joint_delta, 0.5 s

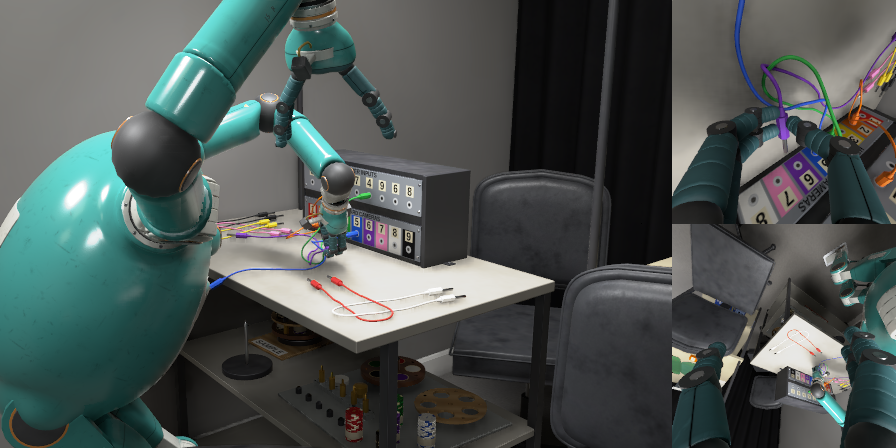R joints 108 128 -29 103 139 -115 -116, 280 -402 392, 25 25 -94, -83 55 -7, 126, tips 0 -75 146, 12 74 147, -12 74 147. L joints 129 60 -106 114 85 -99 -4, 482 262 44, 9 59 -80, -16 80 58, 6, tips 0 10 144, 12 -12 146, -12 -12 146. Torso joints 367. Base. Camera -17 -1315 490, 30 92 -23, 95 -31 0

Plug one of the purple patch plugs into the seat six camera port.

L485519495409465522395494t500472482i500522489m500524488 B500500500
